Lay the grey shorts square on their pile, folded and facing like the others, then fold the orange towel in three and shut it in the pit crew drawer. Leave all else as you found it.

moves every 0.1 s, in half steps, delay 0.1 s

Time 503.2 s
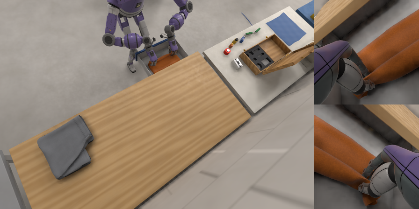C571 R524790449502600497556496417008t517535625i522558626m504557625r487551622e433742463 L566790477502600497444504583008t515468625i516445626m504446626r487451623e592736564

R500514500 L500514500e501498496
R498512499 L500516500
R498512499
Rm500492497
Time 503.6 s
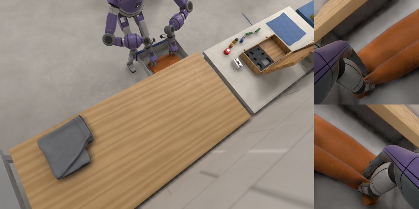C571 R524791449503600497556496417008t517534625i522558626m504557625r487551622e433743463 L566791477502600496444504583007t515468625i516445626m504447625r487451622e592736563

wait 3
R498506499t500524490i498486494m500495497r500502501 L502508501t503474490i503515494m501505497r500499500
R498504499t499506497i499502499m500508500r500509501 L502504501t501492497i504500499m500491500r499488501
R498502499t498484500i499519500m500516501r499528501 L502502501t500514500i503483501m500479501r499470502
R498500499t498476500i499524500m500520501r499531500 L500500500t499521499i503474499m500475500r500470500
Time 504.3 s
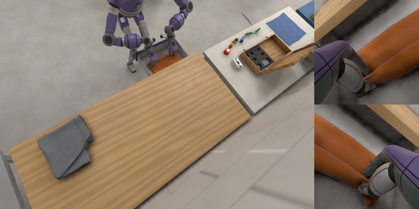C571 R524791449502600497556496417016t517532624i522563626m504563625r487560623e433743463 L566790477502600497444504583016t516470625i520440626m504438625r486439623e593736564

R501500498t498474499i499523499m500518500r501525498 Lt499523499i502475498m500477499r502478498
R501500498t499486499i499517498m500519499r502516497 L500500500t500514499i502479497m500481498r503487496
Rt500496500i499511498m501515499r502509498 Lt500504500i501486498m500487499r501492498
Rt500501500r500501500 Lr500498500
